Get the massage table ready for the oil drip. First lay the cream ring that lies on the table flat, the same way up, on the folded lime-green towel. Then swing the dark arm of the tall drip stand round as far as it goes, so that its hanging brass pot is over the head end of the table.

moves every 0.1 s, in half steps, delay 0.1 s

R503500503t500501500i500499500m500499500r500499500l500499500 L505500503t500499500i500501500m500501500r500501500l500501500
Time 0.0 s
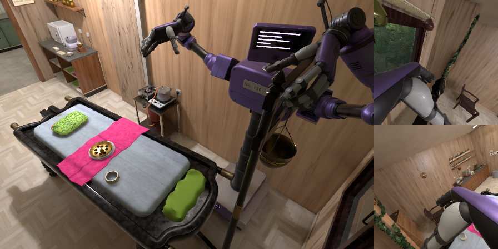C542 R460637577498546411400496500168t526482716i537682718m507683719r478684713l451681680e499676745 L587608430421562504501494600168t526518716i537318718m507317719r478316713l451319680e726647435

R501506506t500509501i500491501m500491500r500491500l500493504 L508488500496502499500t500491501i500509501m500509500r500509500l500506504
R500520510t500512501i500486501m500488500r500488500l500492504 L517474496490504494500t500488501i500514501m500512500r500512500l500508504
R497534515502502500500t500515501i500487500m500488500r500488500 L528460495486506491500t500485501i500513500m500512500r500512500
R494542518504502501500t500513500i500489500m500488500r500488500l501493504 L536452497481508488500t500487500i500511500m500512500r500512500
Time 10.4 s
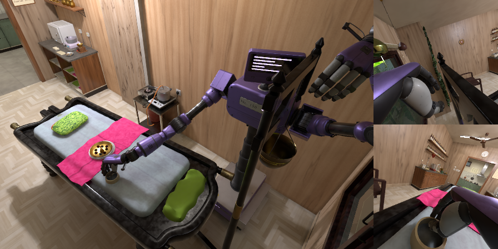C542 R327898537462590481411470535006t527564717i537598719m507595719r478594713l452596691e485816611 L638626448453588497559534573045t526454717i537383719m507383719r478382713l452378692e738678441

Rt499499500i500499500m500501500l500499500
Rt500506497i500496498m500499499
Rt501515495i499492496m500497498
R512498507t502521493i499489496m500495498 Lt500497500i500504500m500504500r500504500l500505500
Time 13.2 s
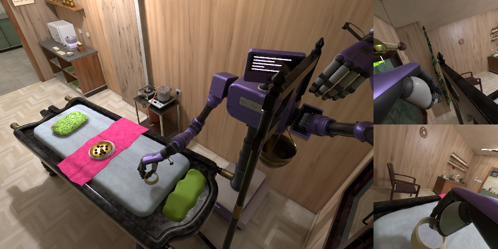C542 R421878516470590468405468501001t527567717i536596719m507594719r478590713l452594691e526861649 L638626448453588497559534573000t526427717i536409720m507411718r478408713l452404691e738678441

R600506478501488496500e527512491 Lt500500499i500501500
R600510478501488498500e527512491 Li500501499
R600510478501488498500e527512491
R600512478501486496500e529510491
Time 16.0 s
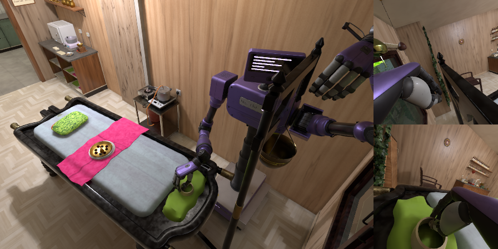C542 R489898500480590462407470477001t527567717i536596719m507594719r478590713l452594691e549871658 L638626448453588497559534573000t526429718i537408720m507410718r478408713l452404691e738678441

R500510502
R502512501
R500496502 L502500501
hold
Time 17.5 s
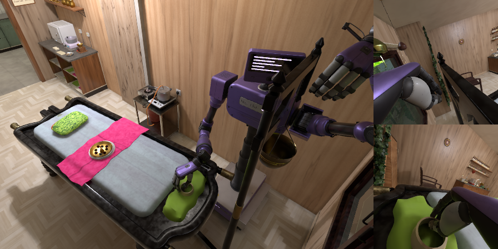C542 R489898500480590462407470477008t527564717i537599720m507597719r478593713l452597691e550871658 L638626448453588497559534573000t526429717i537409720m507410718r478408713l452404691e738678441

Rt500478500i500519499m500516499r500521500l500524500
Rt499479501i500519500m500518500r501515499l500515501
Rt499482501m500513500r500514500l500514500
Rt499486501r500511500 L501498504
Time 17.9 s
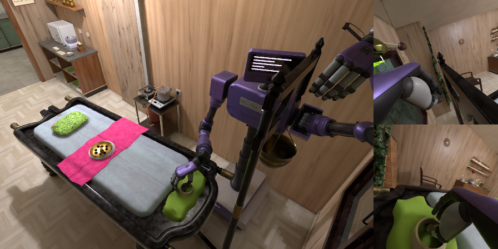C542 R489898500480590462407470477046t527546717i537620719m507616719r479615713l452621691e550871658 L638626448453588497559534573000t526429717i537408720m507410718r478408713l452404691e738678441

Rt499489500i500501500
Rt498491501
hold
hold
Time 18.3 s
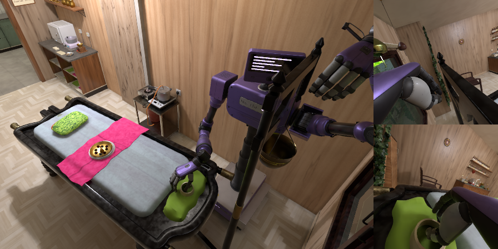C542 R489898500480590462407470477063t527536717i537625719m507625719r479626713l452629691e550871658 L638626448453588497559534573000t526429717i537408720m507410718r478408713l452404691e738678441

hold
R502498501t498497500
R502486501t498498500
R503470503t499500500
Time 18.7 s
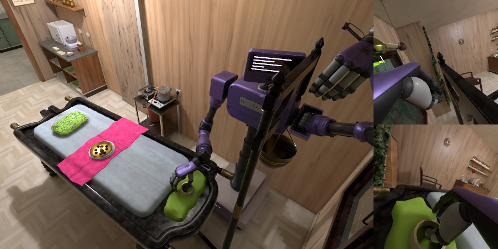C542 R489898500480590462407470477066t526533718i537625719m507625719r479626713l452629691e550871657 L638626448453588497559534573000t526429717i537408720m507410718r478408713l452404691e738678441

R501456504t501504500
R499446506t501506500e479494472
R496438509e473492472
R492430516502498500500e466490479
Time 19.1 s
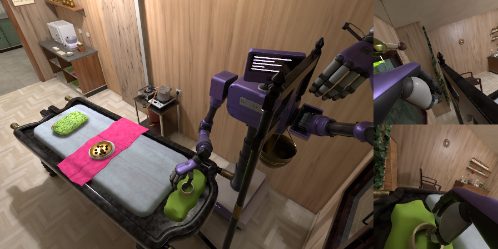C542 R489888501480590462407470478062t526537718i537625719m507625719r479626713l452629691e548870656 L638626448453588497559534573000t526429717i537408720m507410718r478408713l452404691e738678441

R484424529502492500500e455486494
R474424545500486500500e440480523
R461432567500480500500e420470561
R452450582500474500500
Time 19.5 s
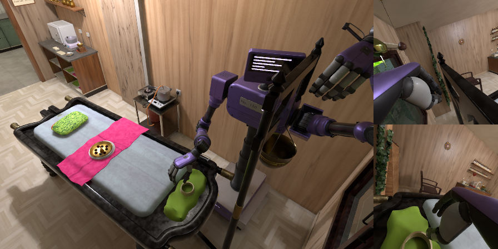C542 R485873508482590461409470471060t526538718i537625719m507625719r479626713l452629691e537866664 L638626448453588497559534573000t526429717i537408720m507410718r478408713l452404691e738678441

R449468585500472500500
R452482584500476500500e454462600
R457490578498480500500e476468588
R462494571498482500500e470462579
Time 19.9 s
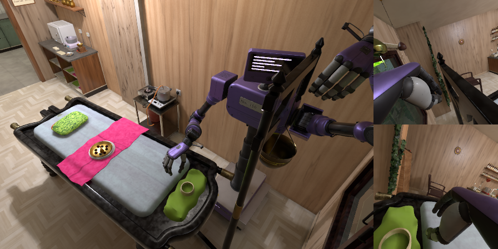C542 R475867525491591459417470453060t526538718i537625719m507625719r479626713l452629691e525857690 L638626448453588497559534573000t526429717i537408720m507410718r478408713l452404691e738678441

R465496560498486500500e463458567
R471498550500490500500e465460550
R477500541500494502500e473466533
R485498530500496502500
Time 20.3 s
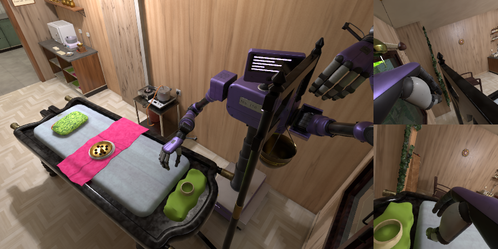C542 R469866537497590457423470443060t526538718i537625719m507625719r479626713l452629691e519846707 L638626448453588497559534573000t526429717i537408720m507410718r478408713l452404691e738678441

R494498516
hold
hold
hold
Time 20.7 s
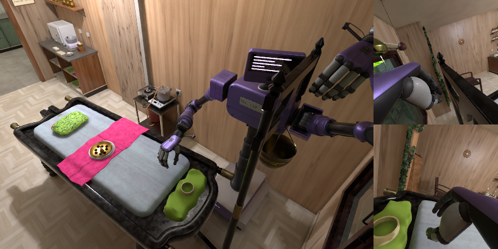C542 R467866540497590457424470442060t526538718i537625719m507625719r479626713l452629691e518845709 L638626448453588497559534573000t526429717i537408720m507410718r478408713l452404691e738678441

L495498512
L486496520e489498498
L479496524e499492506
L477496524e504490509
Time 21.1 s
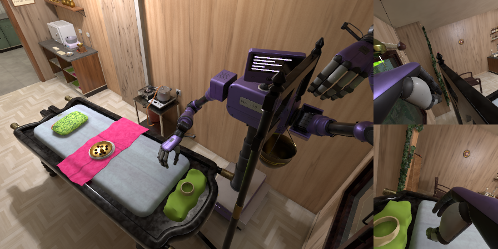C542 R467866539496590458424470442060t526538718i537625719m507625719r479626713l452629691e518845709 L637626450453588497559534573000t526429717i537408720m507410718r478408713l452404691e738677441

L477496524e504490509
L479496524e504492507
L480496521e499494504
L483496523e494498499
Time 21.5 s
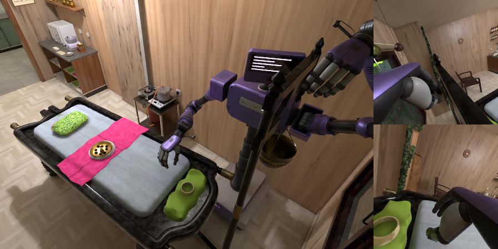C542 R467866539496590458424470442060t526538718i537625719m507625719r479626713l452629691e518845709 L631626454454589497559533573000t526429717i537408720m507410718r478408713l452404691e741673446

L483498525e486500495
L484500529499500504500
L485502532497498505500
L481502540
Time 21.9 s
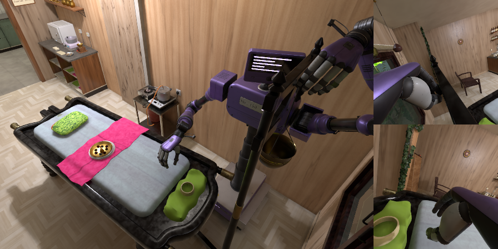C542 R467866539496590458424470442060t526538718i537625719m507625719r479626713l452629691e518845709 L627626458453588496558534574000t526429717i537408720m507410718r478408713l452404691e741670448

L476502545497500503500
L472502546495498503500
L470502544495498503500
L468502545497500505500
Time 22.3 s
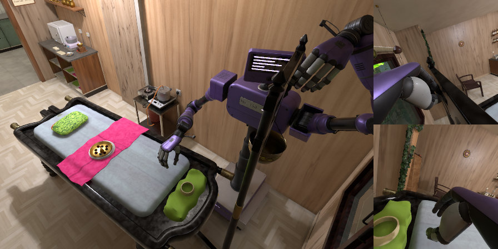C542 R467866539496591458424470442060t526538718i537625719m507625719r479626713l452629691e518845709 L622627465451587493556538574000t526429717i537408720m507410718r478408713l452404691e740668449

L461502544497500505500
L455504544495498503500
L449504543495498503500
L444504542495498503500e457490502
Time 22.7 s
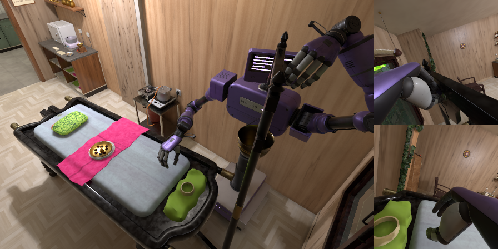C542 R467866539496591458424470442060t526538718i537625719m507625719r479626713l452629691e518845709 L614628473448585489553542574000t526429717i537409720m507410718r478408713l452404691e735665451

L440504539493498504500
L437504536493498506500
L432504533493498506500
L427506528493496506500
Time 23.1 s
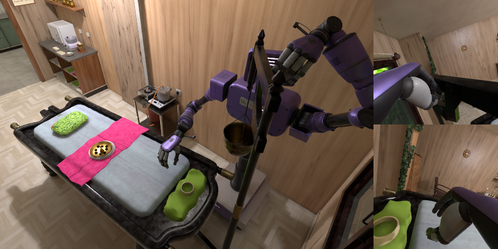C542 R467866539496590458424470442060t526538718i537625719m507625719r479626713l452629691e518845709 L601629481447583483550547573000t526429717i537409719m507410718r478408713l452404691e727659455

L424506525493496506500
L420504519491498504500
L423504513491498504500
L423504506493496506500
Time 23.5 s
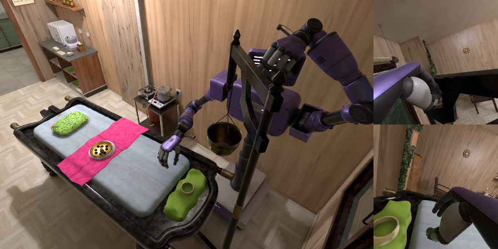C542 R467866540496590458424470442060t526538718i537625719m507625719r479626713l452629691e518845709 L585630485445580477546552571000t526429717i537409719m507410718r478408713l452404691e716655459

L424502500493496506500t500498499
L423502496491498506500i500501500
L422502492491498506500
L423502490491496506500
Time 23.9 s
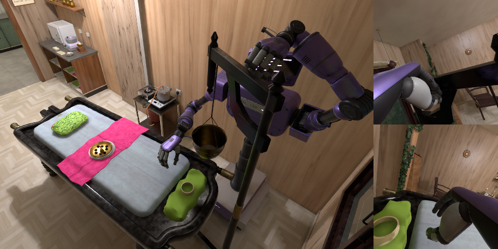C542 R467866540496590458424470442060t526538718i537625719m507625719r479626713l452629691e518845709 L566630484445578470543557570000t526430717i537410719m507410718r478408713l452404691e702652463

L426500485493496506500
L430498484493498506500
L434498483493498506500i500501499
L439500480493498506500m500498501
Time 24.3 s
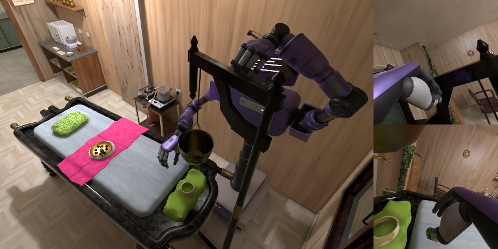C542 R467866540496590458424470442060t526538718i537625719m507625719r479626713l452629691e518845709 L550630481445576465541561568000t526430717i537409720m507411718r478408713l452404691e692651467

L444500481493498506500
L450498481493498506500
L456498482495498505500t501498500
L461498483495498505500
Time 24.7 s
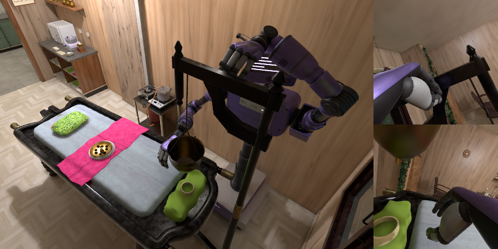C542 R467866539496590458424470442060t526538718i537625719m507625719r479626713l452629691e518845709 L538630476445574461538564567000t526429717i537409719m507411718r478408713l452404691e684651469

L465498484t501497500
L470498487495500503500
L474500488
L479500489497500503500
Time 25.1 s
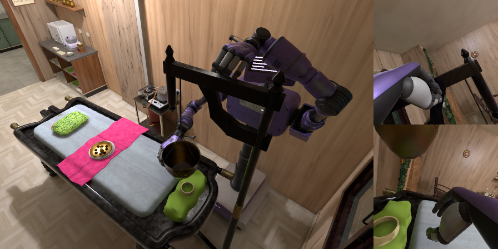C542 R467866539496590458424470442060t526538718i537625719m507625719r479626713l452629691e518845709 L531630473445573459537565566000t526429717i537408719m507411718r478408713l452404691e680652471

L484498492
L488498495499500502500i499503499
L494498499
L500498502499500502500
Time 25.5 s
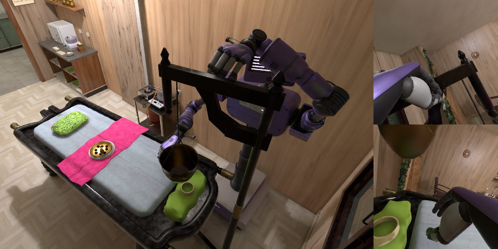C542 R467866539496590458424470442060t526538718i537625719m507625719r479626713l452629691e518845709 L526630471445572457537566565000t526428717i537408719m507411718r478408713l452404691e678652471

hold
hold
hold
L501498504t501499499i500502499
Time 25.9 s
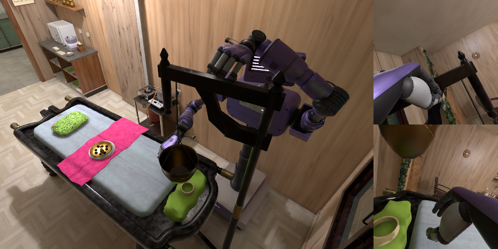C542 R467866539496590458424470442060t526538718i537625719m507625719r479626713l452629691e518845709 L526630470445571457536567565000t526428717i536408719m507410718r478408713l452404691e678652471

L497498503
L494496499
L491498498i500502500
L491498496499498502500
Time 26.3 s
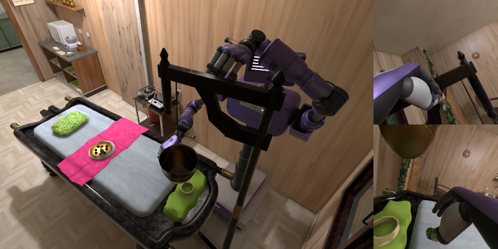C542 R467866540496590458424470442060t526538718i537625719m507625719r479626713l452629691e518845709 L525630470445571457536567565000t526429717i537408719m507411718r478408713l452404691e676652471

L491500496
L493500496t501497500
L493498496i500502499
L493498496
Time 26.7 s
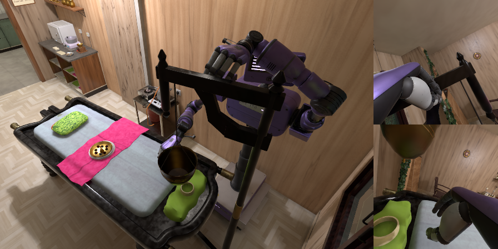C542 R467866539496590458424470442060t526538718i537625719m507625719r479626713l452629691e518845709 L523630469445570456535568565000t526429717i537409720m507410718r478408713l452404691e675653472

L493500496
L491500496
R500500502 L488500493
R500500500 L502502500500500500500
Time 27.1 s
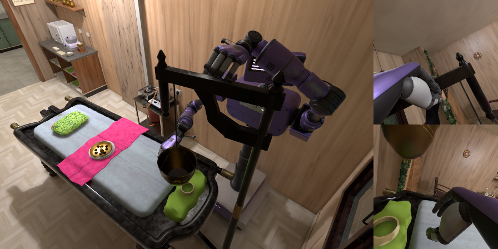C542 R467866540496590457424470442060t526538718i537625719m507625719r479626713l452629691e518845709 L522630468445570455534568565000t526429717i537408719m507412718r479410712l452404691e674653472

hold
L504500499
hold
hold
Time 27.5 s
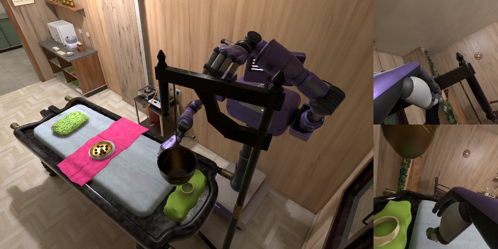C542 R467866539496590458424470442060t526538718i537625719m507625719r479626713l452629691e518845709 L522630468445570455534569565000t526429717i537408719m507411718r479409712l452404691e674652472

hold
L507500511500502498500t501499499i500501499m500497501r499497501l500499500
L514500523t500511500i500489501m499485502r499488501l498488502
L521496536t501520501i501473502m500478501r499471501l499473502
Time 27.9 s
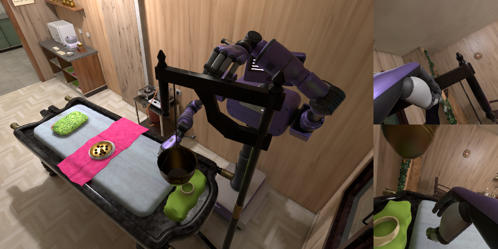C542 R467866539496590458424470442060t526538718i537625719m507625719r479626713l452629691e518845709 L522630469445570455534568564000t526428717i537408719m507410718r478408713l452404691e675652472

L525492545t500533501i500467500m500473500r500464501l500473501
L527490553501498498500t500529500i499479499m500473500r501475499
L530492556503496495500t500518500i499486499m500481500r501488499l502487498
L530492556503496495500l501490498
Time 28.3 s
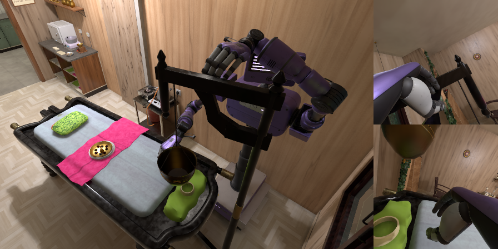C542 R467866539496590458424470442060t526538718i537625719m507625719r479626713l452629691e518845709 L527629477444570455534569564055t526459718i537377720m507380719r478372714l451376693e676650475

L530490556501496496500t500502500
L526490549503496495500l500497500
L523488542
L519490535501498496500
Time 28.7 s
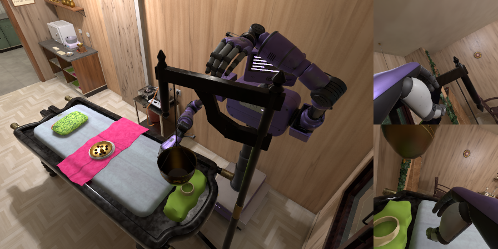C542 R467866539496590458424470442060t526538718i537625719m507625719r479626713l452629691e518845709 L533627489447571454533567566070t526466718i537370720m507370719r478370713l452365691e677645483

L515494527501498496500
L510494516
hold
hold
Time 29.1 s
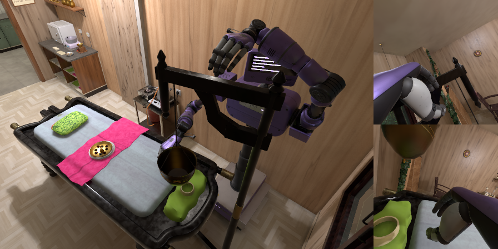C542 R467866539496590458424470442060t526538718i537625719m507625719r479626713l452629691e518845709 L536626494449573454534566567070t526466718i537370720m507370719r478369713l452366691e677643486

R502498501
hold
hold
hold
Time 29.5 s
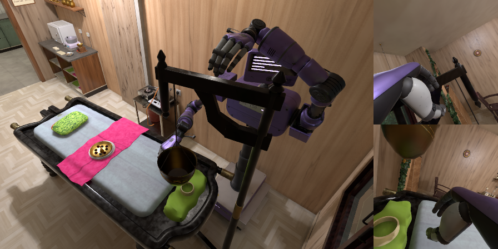C542 R467866539496590458424470442060t526538718i537625719m507625719r479626713l452629691e518845709 L536627493449573454534566567070t526466718i537370720m507370719r478369713l452366691e677643485

L503498505
L503498503
hold
hold
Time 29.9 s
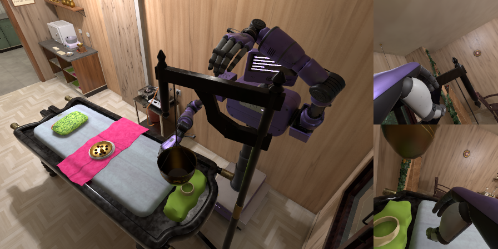C542 R467866539496590458424470442060t526538718i537625719m507625719r479626713l452629691e518845709 L536627493449573454534566567070t526466718i537370720m507370719r478369713l452366691e677643486

hold
hold
hold
hold
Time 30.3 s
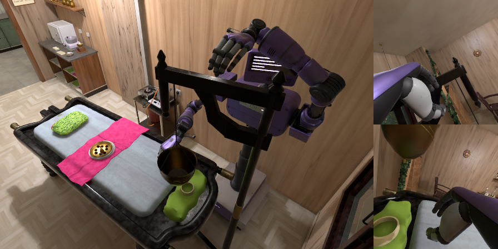C542 R467866539496590458424470442060t526538718i537625719m507625719r479626713l452629691e518845709 L536626493449573454534566567070t526466718i537370720m507370719r478369713l452366691e677643486

done
